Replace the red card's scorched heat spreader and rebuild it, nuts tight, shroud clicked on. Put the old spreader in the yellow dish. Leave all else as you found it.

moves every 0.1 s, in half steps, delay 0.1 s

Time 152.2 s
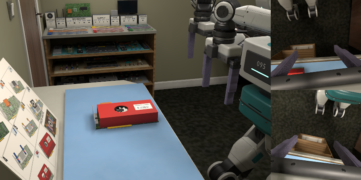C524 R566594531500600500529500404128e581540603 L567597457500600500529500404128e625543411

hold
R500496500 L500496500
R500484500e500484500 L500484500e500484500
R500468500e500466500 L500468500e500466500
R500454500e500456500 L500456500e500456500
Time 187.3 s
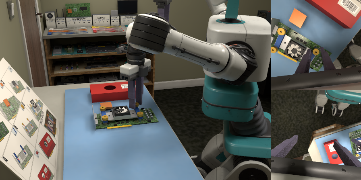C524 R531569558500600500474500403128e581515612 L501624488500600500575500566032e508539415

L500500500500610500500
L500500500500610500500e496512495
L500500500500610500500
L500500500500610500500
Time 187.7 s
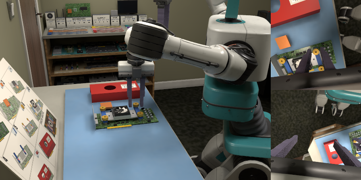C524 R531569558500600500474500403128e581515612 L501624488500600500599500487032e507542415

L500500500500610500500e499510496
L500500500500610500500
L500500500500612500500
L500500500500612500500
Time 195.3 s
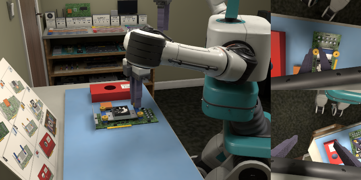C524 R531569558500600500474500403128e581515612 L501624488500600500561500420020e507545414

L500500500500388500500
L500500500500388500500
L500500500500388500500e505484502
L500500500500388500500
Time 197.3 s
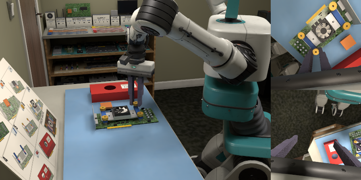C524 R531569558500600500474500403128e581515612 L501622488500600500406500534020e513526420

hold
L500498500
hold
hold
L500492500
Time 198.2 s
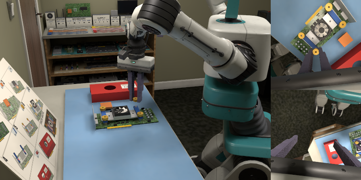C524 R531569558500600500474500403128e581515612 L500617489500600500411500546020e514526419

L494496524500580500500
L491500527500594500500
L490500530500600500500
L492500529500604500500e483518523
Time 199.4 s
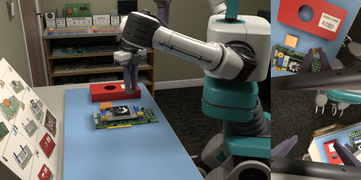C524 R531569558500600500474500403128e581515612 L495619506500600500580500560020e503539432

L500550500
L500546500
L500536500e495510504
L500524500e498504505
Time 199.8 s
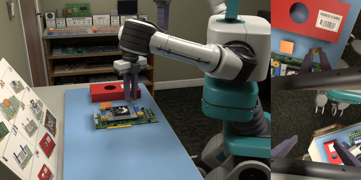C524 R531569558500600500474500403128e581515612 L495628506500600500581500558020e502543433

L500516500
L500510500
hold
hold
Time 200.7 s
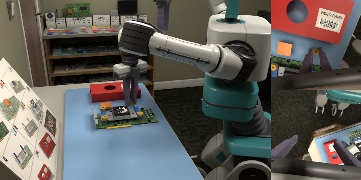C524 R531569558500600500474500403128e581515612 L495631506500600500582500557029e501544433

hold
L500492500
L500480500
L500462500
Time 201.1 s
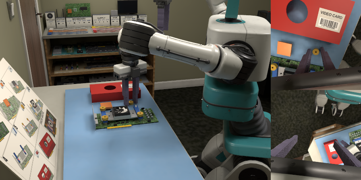C524 R531569558500600500474500403128e581515612 L495630506500600500582500557032e502543433

L500444500
L497444497500508500500
L493460492500522500500
L484478485500540500500
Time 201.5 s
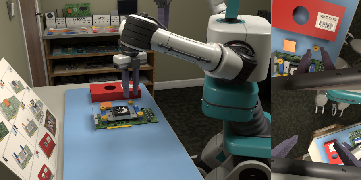C524 R531569558500600500474500403128e581515612 L495619505500600500585500553032e503540431

L474492476500562500500
L469500469500580500500
L466500468500590500500e501516474
L464502467498596501500e502514476
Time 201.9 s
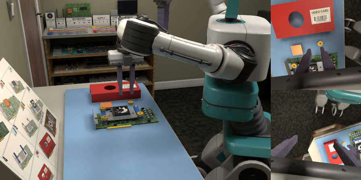C524 R531569558500600500474500403128e581515612 L489617500500600501600500505032e503543425

L461500466498596501500e502516476
L463500465500596500500e502518476
L463500465500596500500e502516478
L463500465498596501500
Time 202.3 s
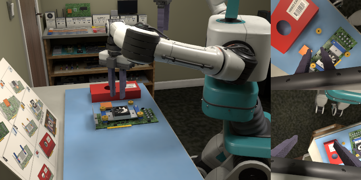C524 R531569558500600500474500403128e581515612 L481617492500600500578500437032e504547420

L464500467500596500500
L466502468500594500500
L466502468499588503500
L473506474500572500500
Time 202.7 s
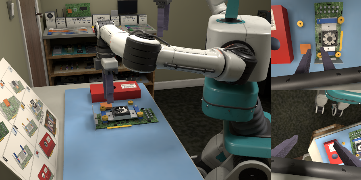C524 R531569558500600500474500403128e581515612 L473617484500600500517500401032e504551416

L480514482500552500500
L489518489498530501500
L496510495498512501500
hold
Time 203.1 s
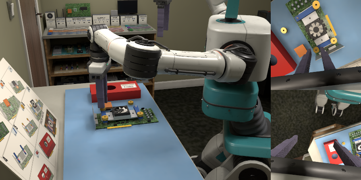C524 R531569558500600500474500403128e581515612 L470620481500600500483500401032e504553414

hold
L501510502
L499522503500502500500e500502500
L498522501
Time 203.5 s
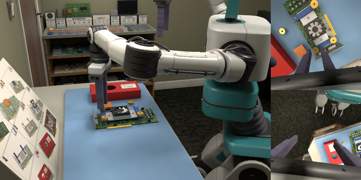C524 R531569558500600500474500403128e581515612 L470622481500600500483500401032e504554415

L500514500500500500480
hold
L500502500
hold
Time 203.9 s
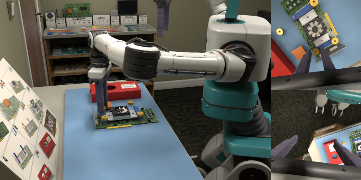C524 R531569558500600500474500403128e581515612 L470624481500600500482500402032e504554415

hold
hold
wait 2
L500500500501454502500
L500500500501408502500
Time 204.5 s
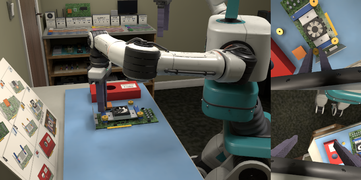C524 R531569558500600500474500403128e581515612 L469624481500600500487500401020e504554415

L500500500500392500500
L500500500502390499500e501490502
L500500500502392499500
L500500500500392500500
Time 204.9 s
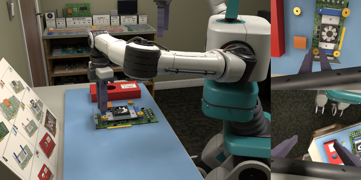C524 R531569558500600500474500403128e581515612 L469624481500600500564500423020e504552415

L501500502500390500500
L499500503500390500500e503488501
L499500503500392500500
L498500501500392500500
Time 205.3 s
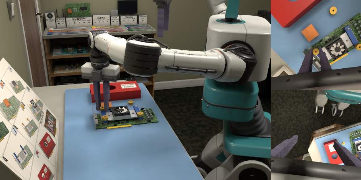C524 R531569558500600500474500403128e581515612 L470624481500600500600500495020e505550415

L498500501500392500500
L498500501500392500500e503488501
L498500501500390500500
L498500501500390500500
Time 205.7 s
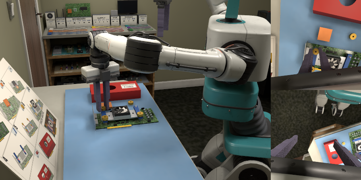C524 R531569558500600500474500403128e581515612 L470624481500600500571500570020e505549415

L498500501500392500500
L498500501500392500500e502484506
L498500501500390500500
L498500501500390500500
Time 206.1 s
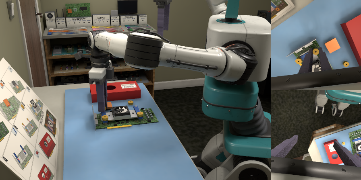C524 R531569558500600500474500403128e581515612 L470624481500600500496500600020e506546416

L498500501500392500500
L498500501500392500500
L497500499500392500500
L497500499500392500500e503482507
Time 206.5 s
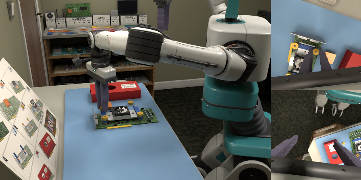C524 R531569558500600500474500403128e581515612 L470624481500600500423500564020e506544416

L497500499500390500500
L497500499500398500512
L497500499500438500500
L499500498500478500500
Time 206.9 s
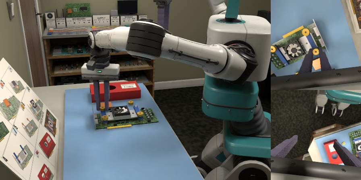C524 R531569558500600500474500403128e581515612 L470624481500600500400500494020e507541417

hold
hold
hold
hold
hold
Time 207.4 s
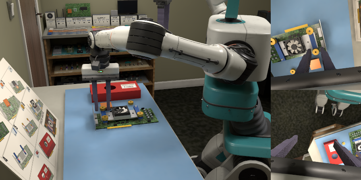C524 R531569558500600500474500403128e581515612 L469624481500600500401500489032e507541417

L500500500500548500500
L500500500500594500500
L500502500500608500500
L500500500498610501500e498506501
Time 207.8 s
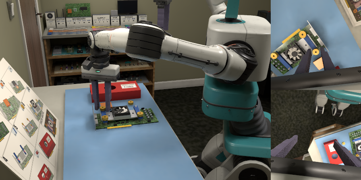C524 R531569558500600500474500403128e581515612 L469624481500600500410500544032e506544416

L501500502498612501500
L501500502500612500500
L499500498500610500500
L499500498500610500500
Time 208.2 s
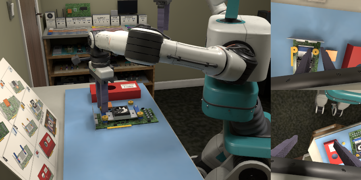C524 R531569558500600500474500403128e581515612 L469624481500600500474500596032e506546416

L500500500500610500500
L498500501500610500500e499506498
L500500500500610500500
L500500500500610500500
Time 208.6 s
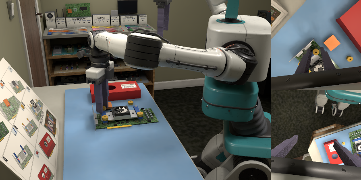C524 R531569558500600500474500403128e581515612 L469624481500600500555500584032e505548416

L500500500500610500500
L500500500500610500500
L500500500500610500500e499504498
L500502500500610500500
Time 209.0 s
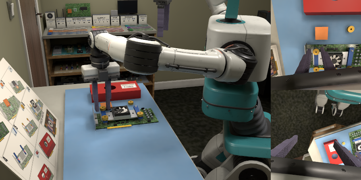C524 R531569558500600500474500403128e581515612 L469624481500600500599500515032e505550415

L500500500500610500500
L500500500499612498500
L500500500500612500500
L501500502500610500500e500502500
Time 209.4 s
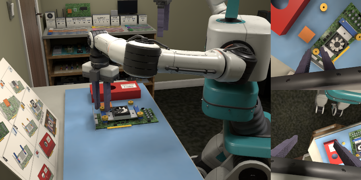C524 R531569558500600500474500403128e581515612 L469624481500600500576500435032e504553414

L500500500500610500500
L500498500500610500500
L499500498500610500500
L500500500500610500500
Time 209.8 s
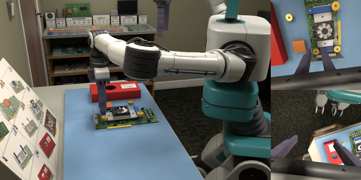C524 R531569558500600500474500403128e581515612 L469624481500600500503500400032e504554414

L500502500500610500500e500500500
L500500500498602501480
L500500500498564501500
L500500500500522500500
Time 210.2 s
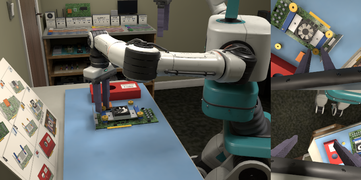C524 R531569558500600500474500403128e581515612 L469624481500600500438500421024e504555415

L500500500
hold
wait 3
L500500500500454500500
L500500500500406500500
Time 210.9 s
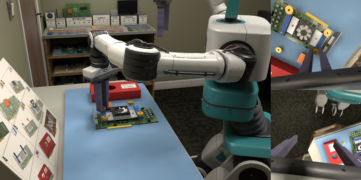C524 R531569558500600500474500403128e581515612 L469624481500600500441500419020e504555415

L500500500500390500500
L500500500500390500500e502490499
L500500500500390500500
L500500500500390500500
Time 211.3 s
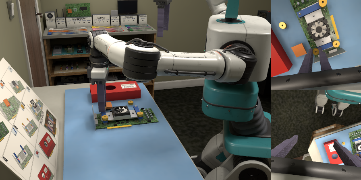C524 R531569558500600500474500403128e581515612 L469624481500600500520500402020e504553415

L500500500500390500500
L501500502500390500500e503488501
L501500502500390500500
L501500502500388500500
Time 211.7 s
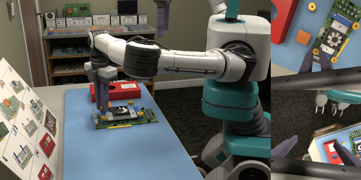C524 R531569558500600500474500403128e581515612 L469624481500600500586500450020e505552415

L499500503500390500500
L499500503500390500500
L499500503500390500500e501486504
L499500503500390500500
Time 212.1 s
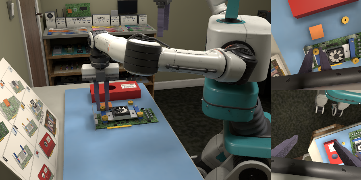C524 R531569558500600500474500403128e581515612 L470624481500600500595500531020e505550415

L498500501500390500500
L498500501500388500500
L498500501500388500500e502486506
L498500501500390500500
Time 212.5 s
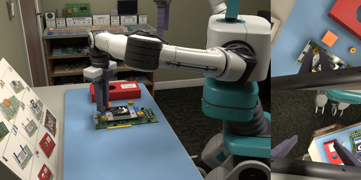C524 R531569558500600500474500403128e581515612 L470624481500600500539500592020e505547415

L498500501500390500500
L498500501500390500500
L498500501500390500500
L498500501500388500500e502484506
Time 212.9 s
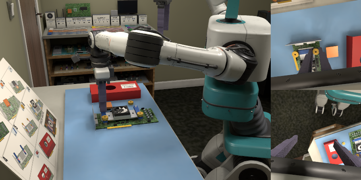C524 R531569558500600500474500403128e581515612 L470624481500600500458500591020e506546416

L498500501500388500500
L498500501500390500500
L497500499500390500500
L497500499500398500512e505482507
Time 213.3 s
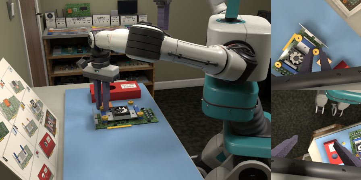C524 R531569558500600500474500403128e581515612 L470624481500600500404500528020e506542417

L499500498500436500500
hold
L500500500500496500500
hold
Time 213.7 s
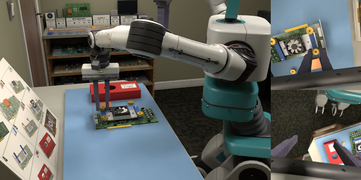C524 R531569558500600500474500403128e581515612 L469624481500600500401500489032e507541418

hold
L500500500
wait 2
L500500500500548500500
L500500500500594500500
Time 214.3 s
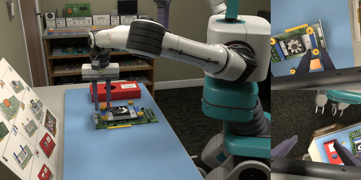C524 R531569558500600500474500403128e581515612 L469624481500600500400500494032e507541417

L500500500500610500500
L500500500500610500500
L500500500500610500500
L499500498500610500500e497508499
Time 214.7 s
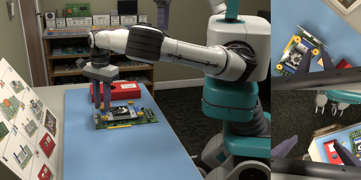C524 R531569558500600500474500403128e581515612 L470624481500600500428500570032e506545416

L500500500500610500500
L500500500500610500500
L500502500500612500500
L500502500500612500500
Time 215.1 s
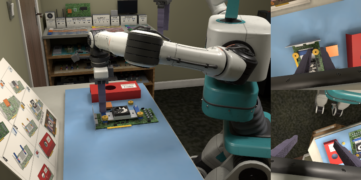C524 R531569558500600500474500403128e581515612 L469624481500600500505500600032e505548416

L500500500500610500500e499506498
L500500500500610500500
L500500500500610500500
L500500500500610500500
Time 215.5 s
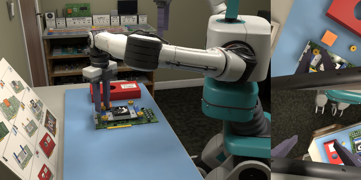C524 R531569558500600500474500403128e581515612 L469624481500600500578500562032e505550415

L500500500500610500500e499506498
L500500500500610500500
L500500500500610500500
L500500500500610500500
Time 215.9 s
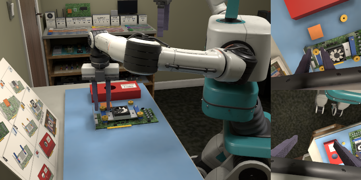C524 R531569558500600500474500403128e581515612 L469624481500600500599500483032e505552415

L500500500500610500500e498506501
L500500500500610500500
L500500500500610500500
L500500500500610500500
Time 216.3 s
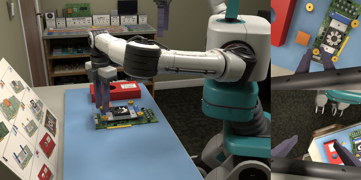C524 R531569558500600500474500403128e581515612 L469624481500600500553500415032e504554414

L500500500500612500500e499502503
L500500500500612500500
L500500500500610500500
L500500500498602501480
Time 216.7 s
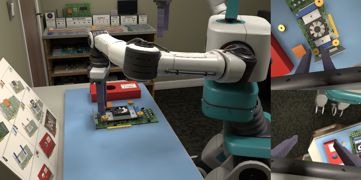C524 R531569558500600500474500403128e581515612 L469624481500600501471501404032e504555414

L500500500498562501500
L500500500500522500500
hold
hold
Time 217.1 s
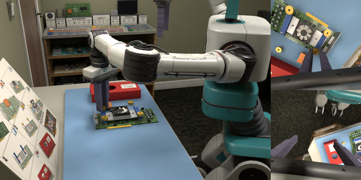C524 R531569558500600500474500403128e581515612 L469624481500600500437500423020e504556414

hold
hold
L500500500500452500500e501490502
L500500500500406500500
L500500500500392500500
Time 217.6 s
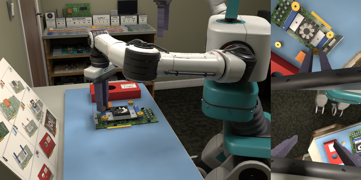C524 R531569558500600500474500403128e581515612 L469624481500600500468500405020e504554414

L500500500500390500500
L500500500500388500500
L500500500500390500500e501490502
L500500500500390500500
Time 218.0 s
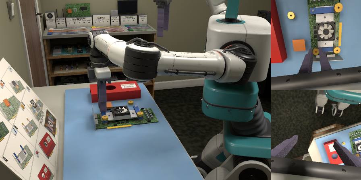C524 R531569558500600500474500403128e581515612 L469624481500600500549500413020e504553414

L500500500500390500500
L500500500500390500500e503488501
L500500500500388500500
L498500501500388500500
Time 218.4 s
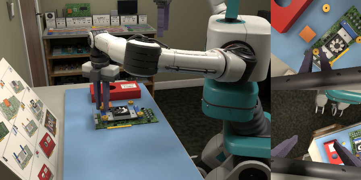C524 R531569558500600500474500403128e581515612 L470624481500600500598500479020e505551415

L498500501500390500500
L498500501500390500500
L498500501500390500500e501486504
L498500501500390500500
